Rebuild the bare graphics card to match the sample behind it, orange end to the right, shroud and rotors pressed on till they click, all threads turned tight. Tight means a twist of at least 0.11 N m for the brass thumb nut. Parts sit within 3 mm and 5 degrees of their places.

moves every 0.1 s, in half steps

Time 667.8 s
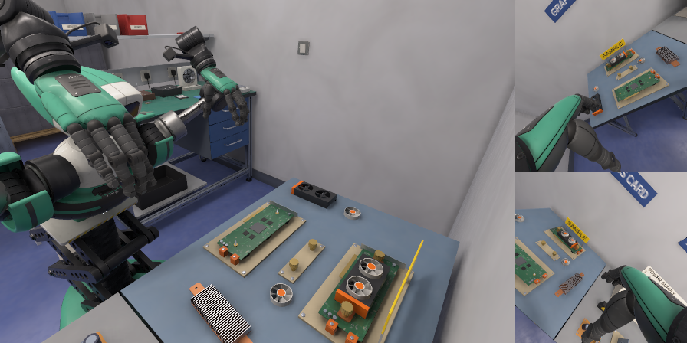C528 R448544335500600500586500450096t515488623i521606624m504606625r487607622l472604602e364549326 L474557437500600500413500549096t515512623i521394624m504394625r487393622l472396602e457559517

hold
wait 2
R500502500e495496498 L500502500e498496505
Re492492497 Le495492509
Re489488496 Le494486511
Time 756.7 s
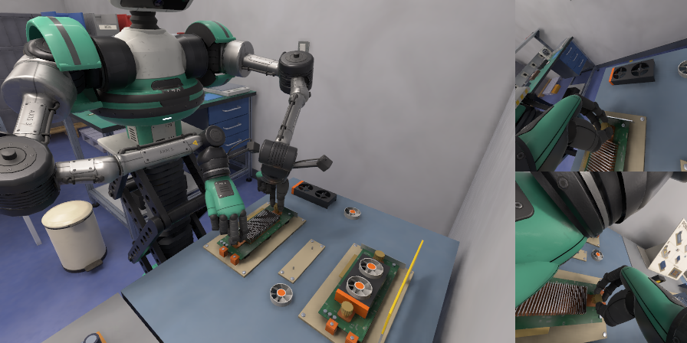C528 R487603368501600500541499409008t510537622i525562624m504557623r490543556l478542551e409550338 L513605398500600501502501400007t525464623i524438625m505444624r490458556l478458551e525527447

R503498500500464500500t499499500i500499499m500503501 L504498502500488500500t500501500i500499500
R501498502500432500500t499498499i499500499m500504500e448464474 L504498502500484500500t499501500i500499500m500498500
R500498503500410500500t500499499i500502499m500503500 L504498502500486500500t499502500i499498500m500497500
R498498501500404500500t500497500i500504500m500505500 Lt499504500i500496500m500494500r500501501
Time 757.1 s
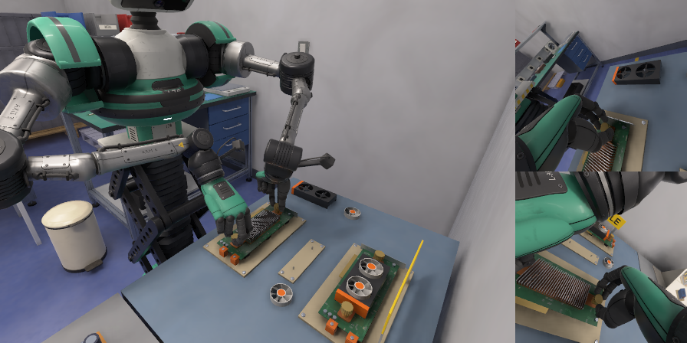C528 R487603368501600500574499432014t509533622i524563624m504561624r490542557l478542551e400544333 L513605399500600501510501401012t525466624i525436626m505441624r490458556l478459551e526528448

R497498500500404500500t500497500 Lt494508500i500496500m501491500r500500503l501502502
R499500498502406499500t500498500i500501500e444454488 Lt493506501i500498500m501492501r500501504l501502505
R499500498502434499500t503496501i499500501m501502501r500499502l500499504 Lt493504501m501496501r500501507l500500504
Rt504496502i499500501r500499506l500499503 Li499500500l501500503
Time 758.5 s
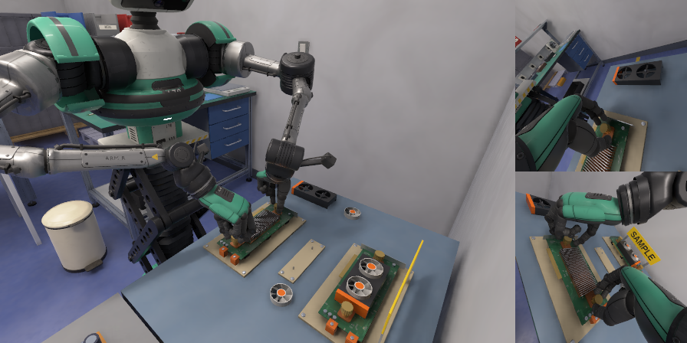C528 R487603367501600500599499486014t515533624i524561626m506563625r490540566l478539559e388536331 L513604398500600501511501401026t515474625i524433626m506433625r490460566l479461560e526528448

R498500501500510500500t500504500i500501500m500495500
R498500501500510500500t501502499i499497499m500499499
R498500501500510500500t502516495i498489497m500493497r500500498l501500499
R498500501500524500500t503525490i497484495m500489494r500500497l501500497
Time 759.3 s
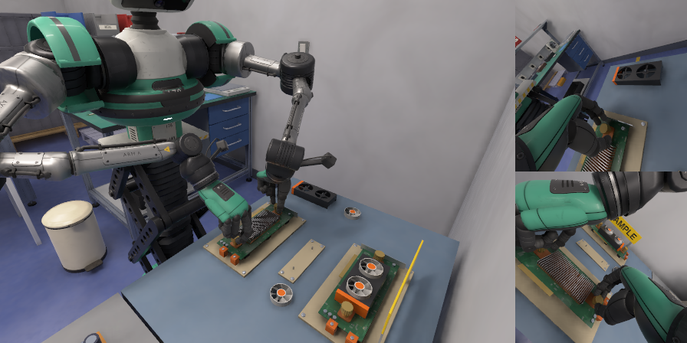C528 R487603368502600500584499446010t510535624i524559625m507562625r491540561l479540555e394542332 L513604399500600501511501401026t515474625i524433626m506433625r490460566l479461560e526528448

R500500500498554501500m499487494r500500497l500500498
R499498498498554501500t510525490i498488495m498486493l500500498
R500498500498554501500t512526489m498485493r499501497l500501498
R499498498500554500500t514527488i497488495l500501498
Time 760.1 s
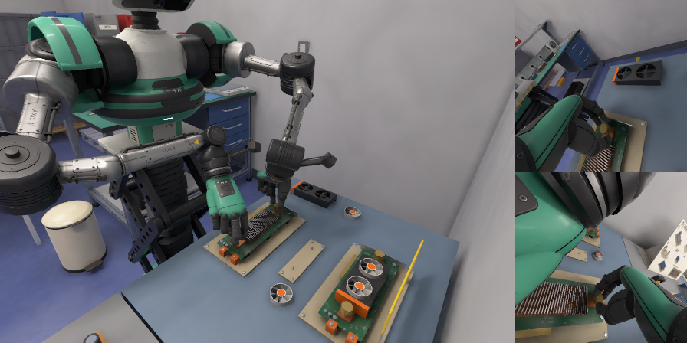C528 R487603368501600499541499409007t509537623i526556624m504562625r490542557l478541551e409550338 L514605399500600501511501401026t515474625i524433626m506433625r490460566l479461560e526528448

hold
Rt515521491i496490496r500501499
Rt512518493i497491497m501489495 Lt500501500i500499500m501499500
R497500497500498500500t505508498i499496499m500495498 L500500500500496500500t500507500i500493500m501493500
R497500497500494500500t499500500i500501500m499500500r500499500 L500500500500494500500t500512500i500488500m500488500
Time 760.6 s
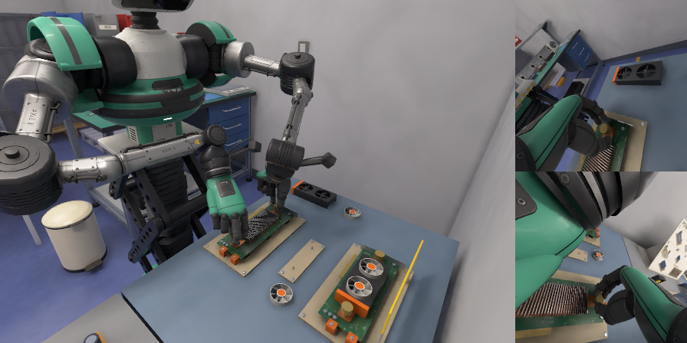C528 R487603368501600500541500409009t511536623i525557625m505562626r490543556l478542551e409549338 L513604399500600501512501401031t515476625i524431626m507430625r490460566l479461560e526528448

R497500497500490500500t499499500m500501500 L499500498500492500500t500516500i500484500m500484500
R497500497500490500500t499499500i499502500m500502500 L499498498500490500500t500517500i500483500m500483500
R499490498500492500500t500499500i499501500m500503500 L499490498t500516500i500485500m500485500
R499480498t500496500i500504500m500504500r500500501l500500501 L500478500500496500500m500490500e503484500
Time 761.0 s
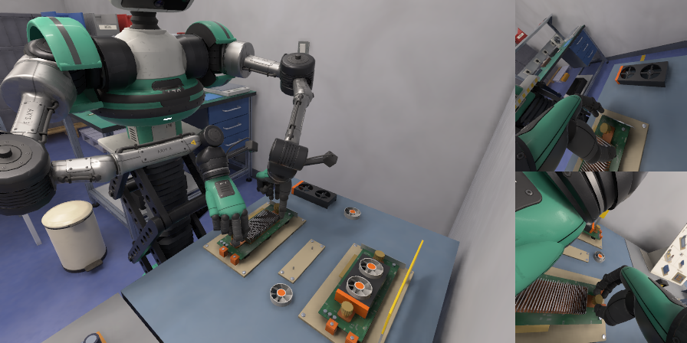C528 R487603368502600500546499411015t510533624i525561626m504564626r490542556l478542551e408549337 L513604398500600501518501402072t515496625i524409626m507410625r490460566l479461560e526528449

R505468496500492500500t503489500i500511499m501509500r500498503l500500503 L504470505500492500500
R511466488500484500500t504484500i499516500m501513500r500499505l500499503 L508466509500484500500
R522470473500472500500t503482500i499518500m501516500l501498505 L513470515500470500500
R532478461500458500500t502488500r500501505l500499503 L519480518500458500500
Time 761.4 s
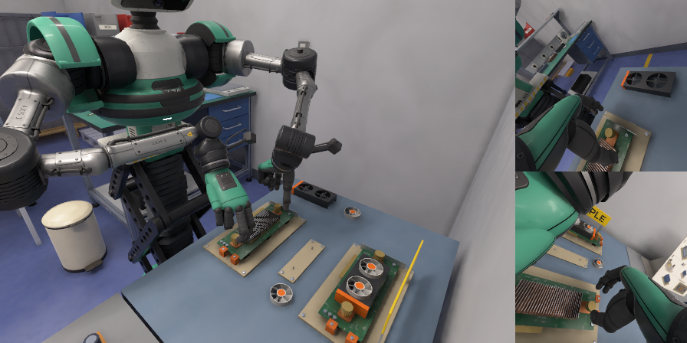C528 R489597365501600500556499417045t514518624i524577625m505578626r490540560l478541555e406545335 L515598400500600501529500404081t515501625i524406626m507405625r490460566l479461560e528525452

R540488449500444500500m501504499e463464482 L525490523500444500500
R545496442500434500500r500501503l500500502e461464483 L531496529500436500500
R549500438500430500500r500500502e468470488 L533498532500432500500
R551500437502430499500e479474492 L533498532501430502500
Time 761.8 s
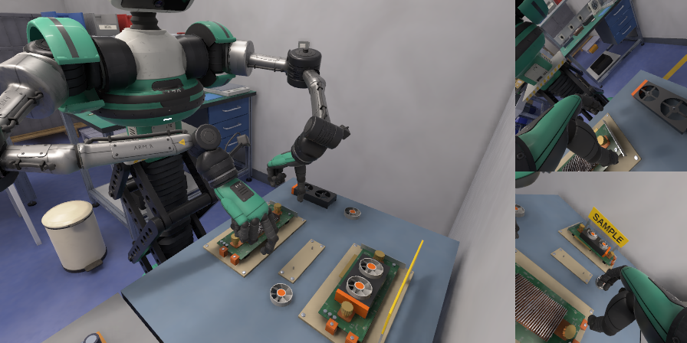C528 R498595354500600500585500448056t515511624i524582625m506582625r490541565l478540558e399538331 L520596406501600500567500425081t515501625i524406626m507405625r490460566l479461560e533526463

R551498437502432499500r500499501l500500501 L534500529501430502500
R548500436502432499500r500499501 L534500529500430500500e517498571
R542506445500440497500 L532500530500432500500e514492573
R534514454500452494500l501499501 L533498532500432500500
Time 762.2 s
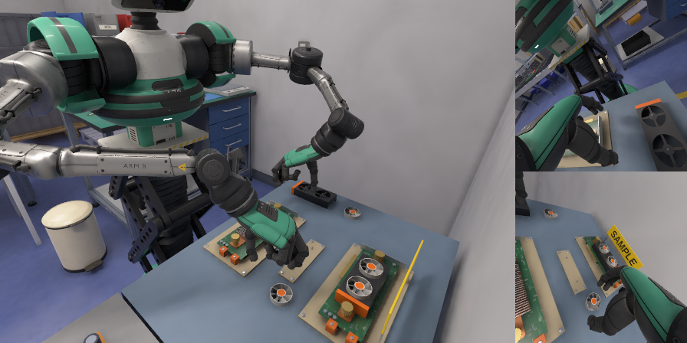C528 R508595341500600500600500492056t515511624i524582625m506582625r490540566l478540558e401534331 L527597412500600501594500467081t515501625i524406626m507405625r490460566l479461560e536526477

R523524472500468497500 L533498532500432500500
R512532484502482499500 L533500532500430500500
R506534495500492500500 L532500530500430500500
R502528499 L532500530500432500500
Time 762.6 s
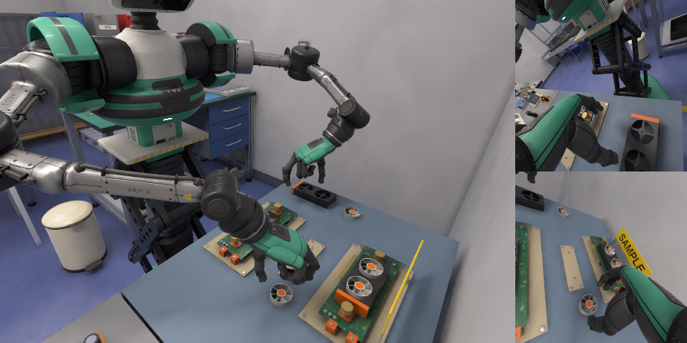C528 R512601337501600500600499508056t515511624i524582625m506582625r490540566l479539559e405537332 L534597418500600501599500516081t515501625i524406626m507405625r490460566l479461560e536526494

R500516500 L532498530499432498500e488488580
L532498530499432498500
R500500500 L531502529498436501500
R498500501 L525510526498444501500
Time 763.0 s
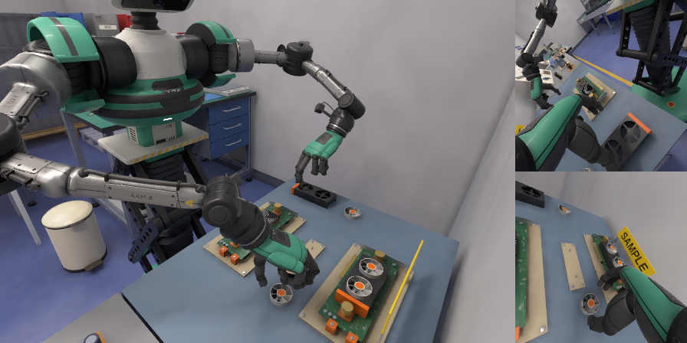C528 R512603337501600500600499508056t515511624i524582625m506582625r490540566l479539559e405538332 L540597424500600501580499559081t515501625i524406626m507405625r490460566l479461560e533524509

L520518520500458500500
L513526512500472500500
L505528506500486500500
L503526503
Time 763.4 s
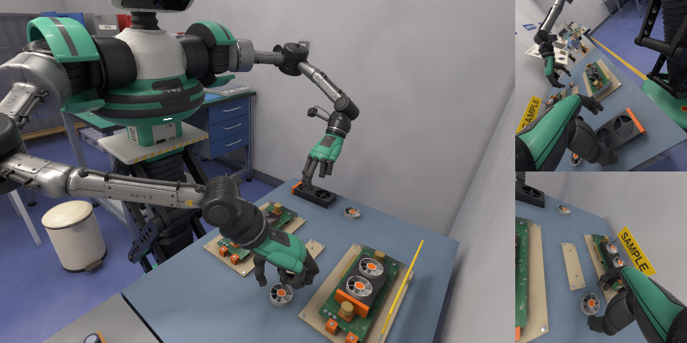C528 R512603337501600500600499508056t515511624i524582625m506582625r490540566l479539559e405538332 L543602427499600501565500576081t515501625i524406626m507405625r490460566l479461560e531525515

L500516500
hold
hold
hold
hold
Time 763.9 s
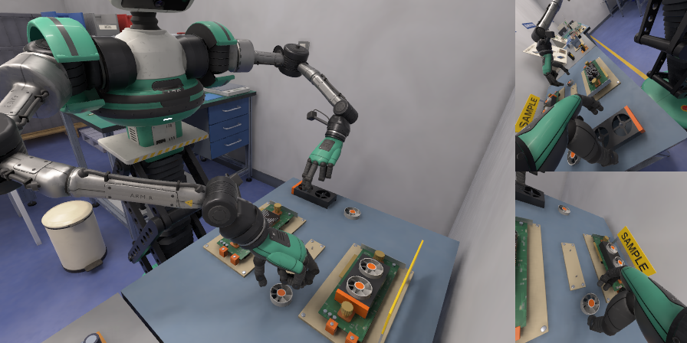C528 R512603337501600500600499508056t515511624i524582625m506582625r490540566l479539559e405538332 L543604427500600501565500576081t515501625i524406626m507405625r490460566l479461560e531526514

R500506500 L500506500
R502514499 L498514501500500497500
R500526497 L498524501
R499534498 L499530498
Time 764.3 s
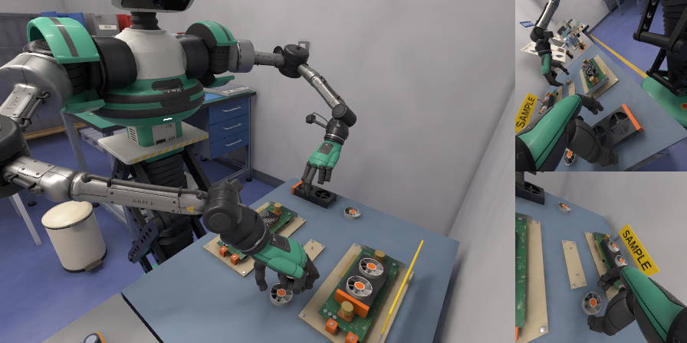C528 R512607337501600500600499508056t515511624i524582625m506582625r490540566l479539559e405539333 L543607428501600501565499576081t515501625i524406626m507405625r490460566l479461560e531527514

R497536500 L499532498
R500528500 L500528500
R500516500 L501516502
L500506500
